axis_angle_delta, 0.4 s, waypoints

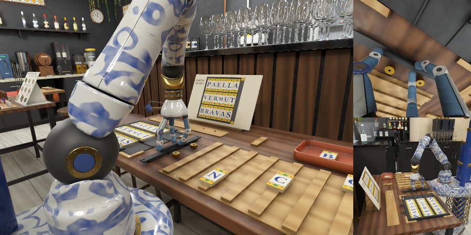R 432 170 22, -1 0 -100, 100 1 -1, 55, tips 0 -75 146, 14 8 147, -14 8 147. Base. Camera -63 -344 291, 68 69 -25, 70 -71 -4

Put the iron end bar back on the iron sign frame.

position: 0.0 0.0 -0.5; rotation: 0.08 -0.98 -0.20 0.1; gripper: 6.0; thumb: 0.0 -0.9 0.0; index: 0.0 0.0 0.0; middle: 0.0 0.0 0.0
base: 0.0 -0.1 0.0
